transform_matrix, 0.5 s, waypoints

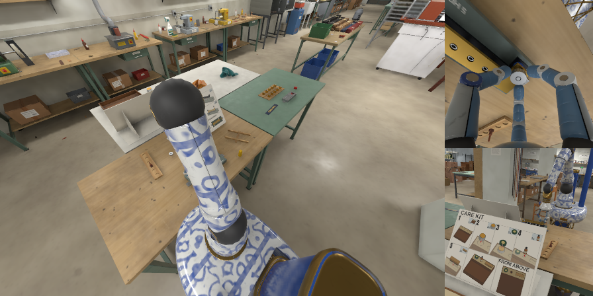R 358 -104 69, 0 0 -100, -24 97 0, 29, tips 0 -22 146, 20 11 146, -20 11 146. Base. Camera -7 94 761, 44 -48 -76, -74 -68 0
matrix: -0.970 -0.243 0.003 0.358 -0.243 0.970 -0.002 -0.104 -0.002 -0.002 -1.000 0.069; gripper: 0.029; thumb: 0.000 -0.022 0.146; index: 0.020 0.011 0.146; middle: -0.020 0.011 0.146
base: 0.000 0.000 0.000

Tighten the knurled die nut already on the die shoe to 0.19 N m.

matrix: -0.993 -0.115 0.003 0.358 -0.115 0.993 -0.002 -0.105 -0.003 -0.002 -1.000 0.071; gripper: 0.018; thumb: 0.000 -0.019 0.146; index: 0.013 0.008 0.146; middle: -0.013 0.008 0.146
